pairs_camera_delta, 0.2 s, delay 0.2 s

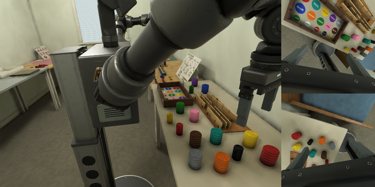R 291 50 403, 6 91 40, -85 26 -45, 110. L 154 -278 1196, 20 98 7, 30 1 -95, 110. Base. Camera 571, -7 -91 -41

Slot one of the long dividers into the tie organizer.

R: position x=+0 y=+0 z=+0 rotation rx=-0.1 ry=+0.0 rz=+0.0 | L: position x=-20 y=+50 z=-9 rotation rx=-13.7 ry=+4.9 rz=-1.2 | base forward=+0 left=+0 turn_left=+0.0
